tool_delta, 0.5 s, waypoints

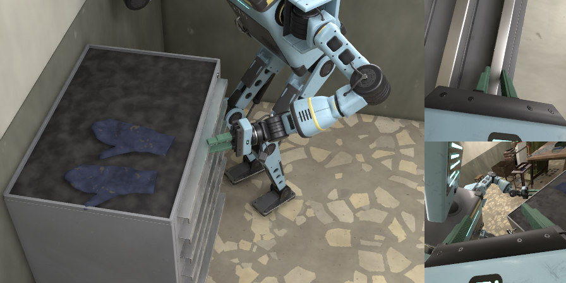R -180 988 1764, 79 29 -53, -59 18 -79, 110. L -12 1318 1290, -94 0 -34, 1 -100 0, 24. Camera 1382, 0 71 70, 100 1 0

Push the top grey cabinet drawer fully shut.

R499502499500500500500 L499496504503499499536
